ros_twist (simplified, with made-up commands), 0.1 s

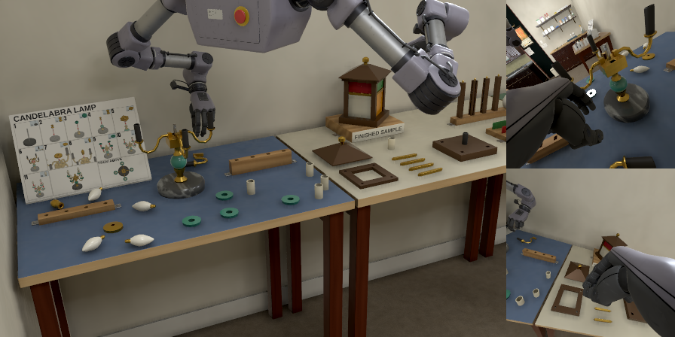R 395 -256 376, -21 25 -94, 66 75 5, 0, tips 15 41 124, 21 51 125, 5 49 125, -12 41 60, -27 39 55. L 158 394 153, -19 -1 -98, 48 87 -10, 39, tips 15 -20 125, 23 -74 126, 5 -74 126, -11 -40 66, -27 -38 60. Base. Camera -1178 -988 831, 70 59 -40, 63 -78 -5

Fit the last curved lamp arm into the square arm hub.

right_twist: {linear: {x: 0.000, y: 0.000, z: 0.000}, angular: {x: 0.00, y: 0.00, z: 0.00}}
right_gripper: {position: 0.000}
right_thumb: {thumb_x: 0.000, thumb_y: 0.000, thumb_z: 0.000}
right_index: {index_x: 0.000, index_y: 0.000, index_z: 0.000}
right_middle: {middle_x: 0.000, middle_y: 0.000, middle_z: 0.000}
right_ring: {ring_x: 0.000, ring_y: 0.000, ring_z: 0.000}
right_little: {little_x: 0.000, little_y: 0.000, little_z: 0.000}
left_twist: {linear: {x: -0.018, y: 0.126, z: -0.162}, angular: {x: -0.03, y: -0.39, z: -0.60}}
left_gripper: {position: 0.039}
left_thumb: {thumb_x: 0.000, thumb_y: 0.000, thumb_z: 0.000}
left_index: {index_x: 0.000, index_y: 0.000, index_z: 0.000}
left_middle: {middle_x: 0.000, middle_y: 0.000, middle_z: 0.000}
left_ring: {ring_x: 0.000, ring_y: 0.000, ring_z: 0.000}
left_little: {little_x: 0.000, little_y: 0.000, little_z: 0.000}
cmd_vel: {linear: {x: 0.000, y: 0.000}, angular: {z: 0.00}}
